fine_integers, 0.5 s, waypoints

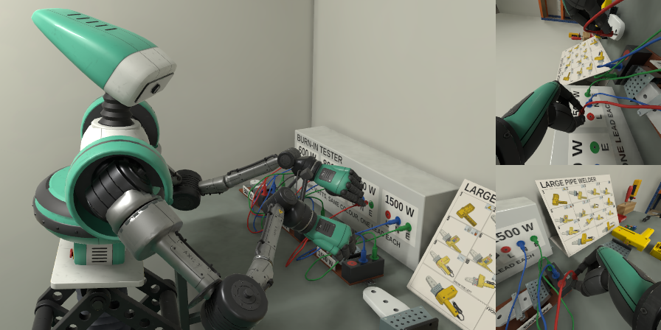R 550 -77 916, 45 41 -79, 71 -71 3, 1, tips 13 34 125, 16 58 126, 7 44 67, -10 41 61, -21 40 55. L 648 78 959, 77 2 -64, -24 93 -26, 2, tips 12 -34 124, 16 -57 126, 7 -44 67, -10 -42 59, -21 -41 54. Base. Camera 84 -1186 1559, 19 92 -34, 98 -21 -2
54967,-7698,91575,-25659,-10757,-8871,150,1324,3443,12500,1586,5762,12644,659,4424,6746,-992,4143,6051,-2119,4025,5478,64759,7772,95890,-4187,22258,-1715,157,1243,-3421,12428,1584,-5725,12591,658,-4430,6709,-957,-4188,5937,-2107,-4067,5381,0,0,0

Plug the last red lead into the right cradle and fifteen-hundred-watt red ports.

55144,-7686,89841,-25594,-10601,-8929,0,1505,4214,12296,1712,4954,12403,658,4402,6721,-999,4144,6047,-2073,4027,5489,67181,6956,95139,-4017,22238,-1971,0,1395,-4021,12272,1676,-5038,12403,655,-4426,6693,-967,-4197,5953,-2141,-4024,5442,5,2,-1
